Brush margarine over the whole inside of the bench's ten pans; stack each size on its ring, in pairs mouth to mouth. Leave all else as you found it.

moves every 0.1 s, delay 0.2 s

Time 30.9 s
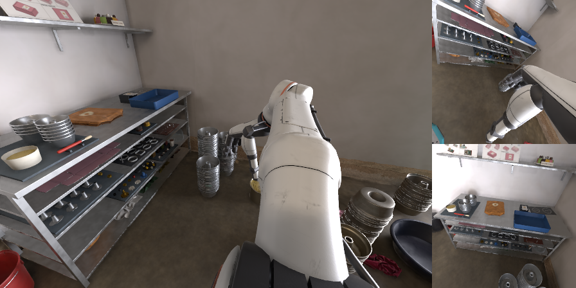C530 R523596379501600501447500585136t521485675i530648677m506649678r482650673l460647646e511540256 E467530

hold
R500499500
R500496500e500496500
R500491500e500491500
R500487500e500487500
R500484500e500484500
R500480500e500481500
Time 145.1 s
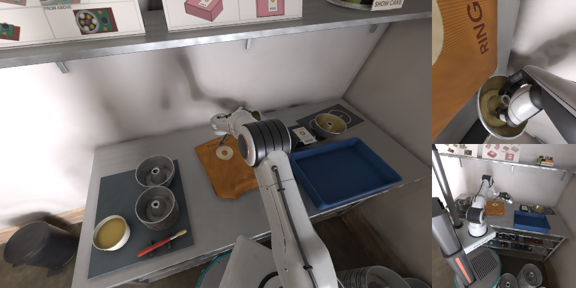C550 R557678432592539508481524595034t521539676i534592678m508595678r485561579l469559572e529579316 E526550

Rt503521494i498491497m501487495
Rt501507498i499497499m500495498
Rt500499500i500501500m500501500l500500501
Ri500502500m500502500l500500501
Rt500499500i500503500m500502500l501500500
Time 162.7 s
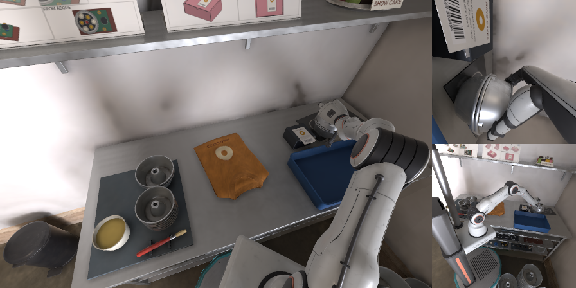C550 R667665436571551547450491586133t519488676i533645678m508639679r486561579l469560572e591577304 E526550

Rt511472488i502511496m501514498
Rt502486494i501509496m500509499
Rt496505502i499508497m499503501
Rt494512506i498505498m498500501
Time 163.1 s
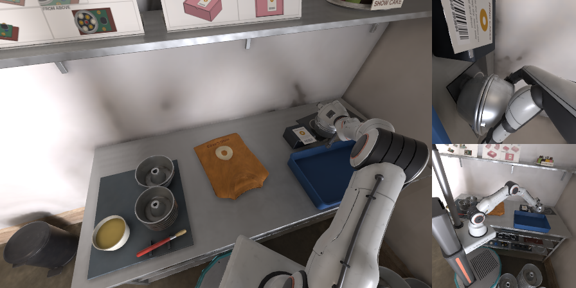C550 R667666436571552547450491586136t528463666i534653675m509653677r486561579l469560572e591578304 E526550

Ri498504498m498498500
Rt498505502
Ri499501500
hold
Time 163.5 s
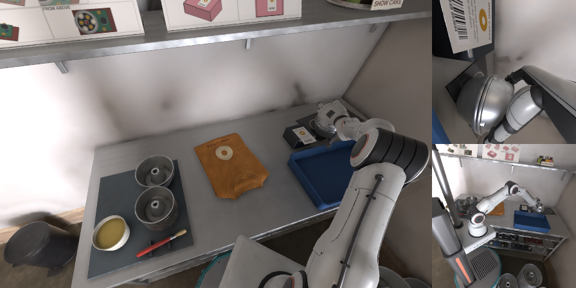C550 R667666436571552547450491586136t523474671i532657674m506654678r486561579l469560572e591578304 E526550

hold
R497485498
R494472495
R487466490
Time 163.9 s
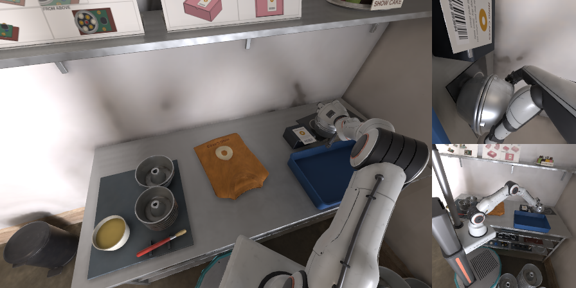C550 R667666436571552547450491586136t522475672i531659673m506654677r486561579l469560572e591578304 E526550

R482472486
R487483491
R495494496
hold
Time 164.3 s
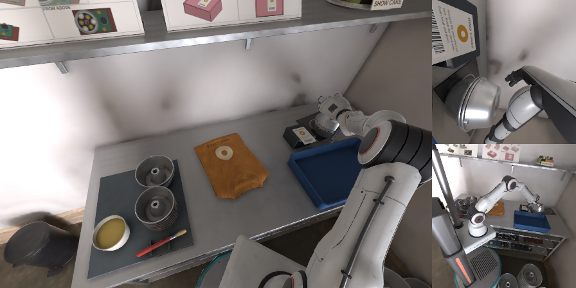C550 R661653432571551548449491586136t522475672i531659673m506654677r486561579l469560572e587567300 E526550

hold
R483499502500496500500t500512504i502483505m503493500r500496515l502496513
R464499505500491501500t500517505i502477506m503487501
R446500506499487501500t500518504i502477504m502485501
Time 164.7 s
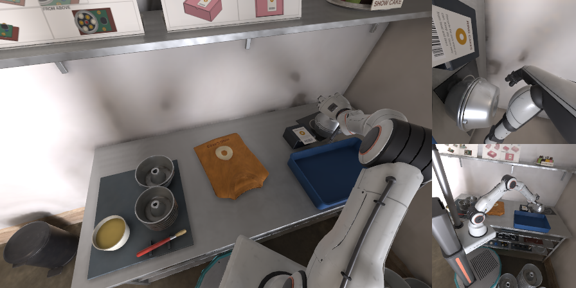C550 R660653432571552548449491586136t522475672i531658673m506654677r486561580l469559572e586566299 E526550

R437502505498485502500t500515502i501486501m500487501
R428504503497483503500i500489500m500489500
R425505499497481503500i500489500m500489500
R426505494496481504500i500489500m500489500
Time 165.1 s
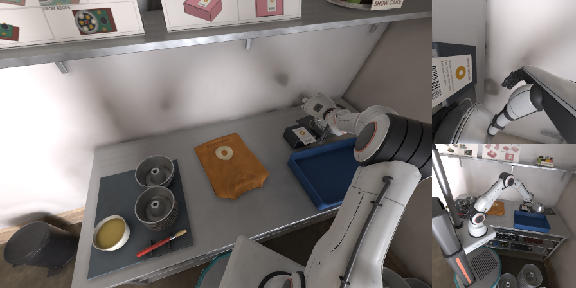C550 R635654436559554560433491574115t522497677i534630678m509635678r486557594l470556585e581562298 E526550

R425506491495480504500t499502498i500489500m500488500
R425507487494480504500t499507499i500489500m500488500
R426507484494480504500t500509500i500488500m500488500
R428507481493480504500t500510500i500488500m500488500
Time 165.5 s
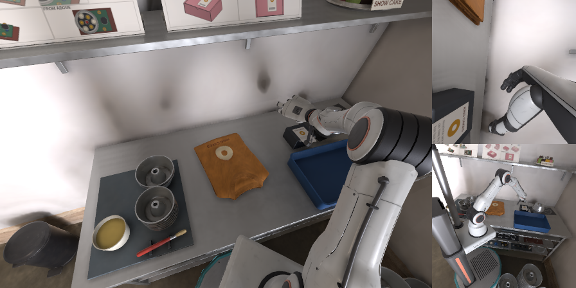C550 R602657434539560570415492553095t521502677i534616678m509621678r486557594l470556585e574557297 E526550

R427507478492479504500t500511500i500487500m500487500
R429506475491479503500t500510500i500487500m500487500
R429505473491478502500t500511500i500494500m500487500
R430504472490478502500t500511500i500493500m500493500
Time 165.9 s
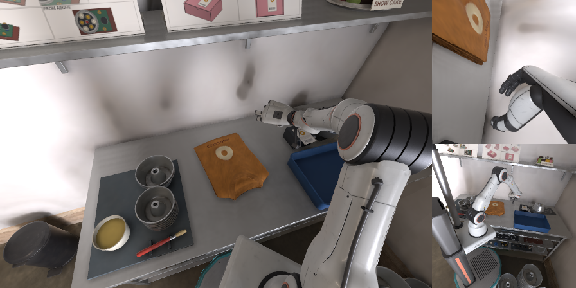C550 R569661426515568571404493527065t521515677i534600678m509604678r486557594l470556585e568554296 E526550

R431504471489478501500t500512500m500494500
R430502470489478499500t500513500m500496500
R429500469490478498500t500513499m500497499
R429498469490478498500t500504499i500499499m500497499
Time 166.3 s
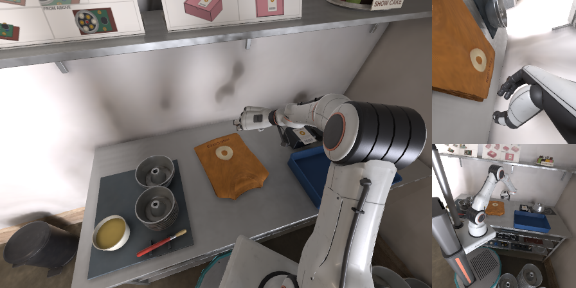C550 R538663414494578562400495497042t521529677i534591679m509593679r486557594l470556585e560552296 E526550

R429497469490478497500t501509498i499495498m500495498r500501497l500500498
R430496469491479496500t500503500i500501500m500501500r500501500l500499500
R429494468492480495500m500502501r500500501
R430493468492481495500i500501500m500501500r500500501l500500501
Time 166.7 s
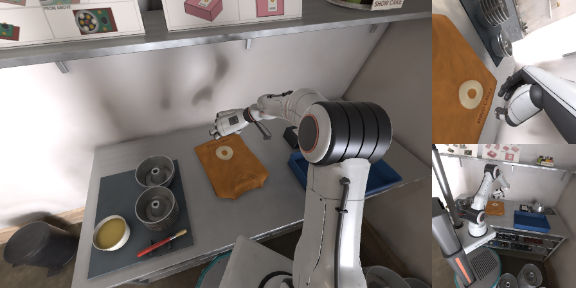C550 R506663401481587546406498466026t522541676i533588677m509588677r486557592l470556584e550553298 E526550

R430493466493482495500t500507499i499496499m500496499r500500497l500501497
R431493464494483495500t500501500i500501500m500501500r500499500l500501500
R432491461495483495500m500502501r500500501
R434492457495484495500r500500502
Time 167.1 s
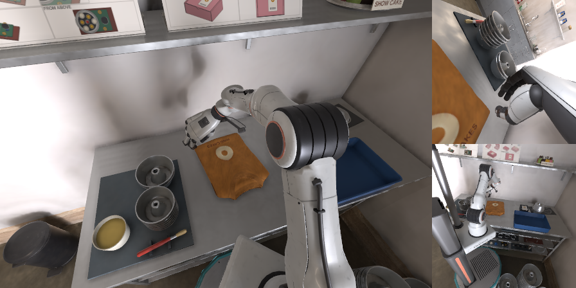C550 R476661386479593531418501442023t522544676i533588677m509588677r486557592l469556583e537555298 E526550

R437493454495485495500
R439494450495485495500
R443495448496486495500
R447496442496486495500
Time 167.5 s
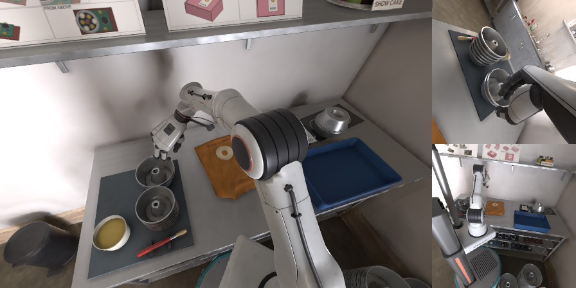C550 R451659370481596521432503426028t521542676i534591678m509591678r486557594l469556585e522557297 E526550

R452498438495485494500
R458501435495485493500
R464504433495485492500
R472507428495484490500
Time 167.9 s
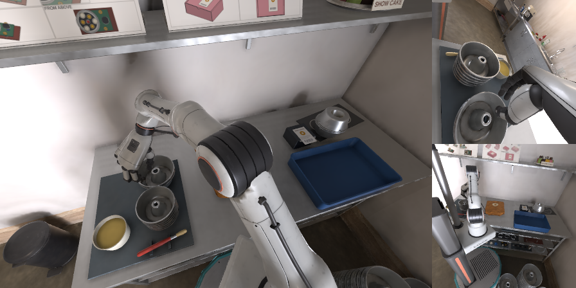C550 R426658342489599511453504412028t521542676i534591678m509591678r486557594l469556585e509560292 E526550

R481509426495483489500
R492513424494481486500
R505517427494480483500
R519521433494479480500
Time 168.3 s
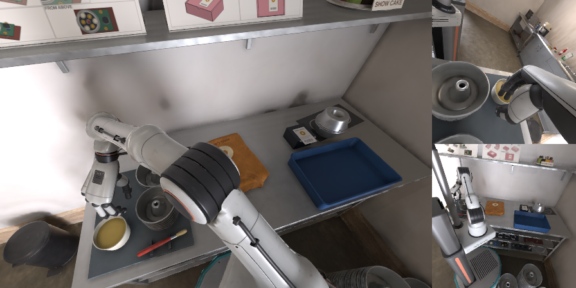C550 R415661310503600504477504403028t521542676i534591678m509591678r486557594l469556585e496564283 E526550

R532522441495478478500
R544522455495477476500
R550520468495477476500
R549516482496479477500
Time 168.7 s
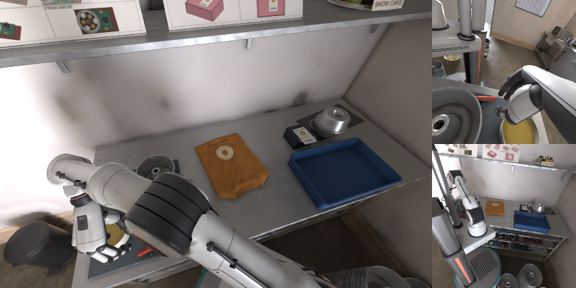C550 R423669286528596503506501400028t521542676i534591678m509591678r486557594l469556585e484570273 E526550

R545512491497481479500
R536508498497485483500
R526505501498490488500
R515503501499495493500
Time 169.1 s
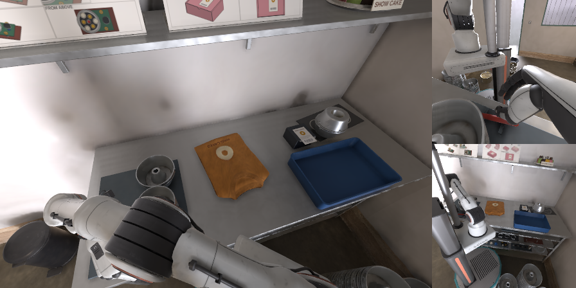C550 R446676276558581514539488409028t521542676i534591678m509591678r486557594l469556585e476577267 E526550

hold
hold
hold
hold
